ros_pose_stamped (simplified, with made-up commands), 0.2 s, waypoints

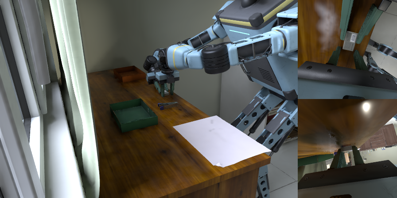R 516 -136 18, -13 84 -53, -99 -15 0, 29. L 508 -88 16, 1 -11 -99, -99 -16 1, 40. Base. Camera 836 1077 492, -18 -91 -38, -97 22 -6
right_pose: {position: {x: 0.5163, y: -0.1357, z: 0.0179}, orientation: {x: -0.663, y: 0.571, z: 0.367, w: 0.316}}
right_gripper: {position: 0.0293}
left_pose: {position: {x: 0.5084, y: -0.0884, z: 0.0163}, orientation: {x: 0.760, y: -0.648, z: 0.040, w: 0.038}}
left_gripper: {position: 0.0402}
base: {forward: 0.0000, left: 0.0000, turn_left: 0.000}

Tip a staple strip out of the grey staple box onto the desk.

right_pose: {position: {x: 0.5165, y: -0.1362, z: 0.0179}, orientation: {x: -0.663, y: 0.571, z: 0.367, w: 0.317}}
right_gripper: {position: 0.0265}
left_pose: {position: {x: 0.5102, y: -0.1003, z: 0.0163}, orientation: {x: 0.760, y: -0.648, z: 0.040, w: 0.038}}
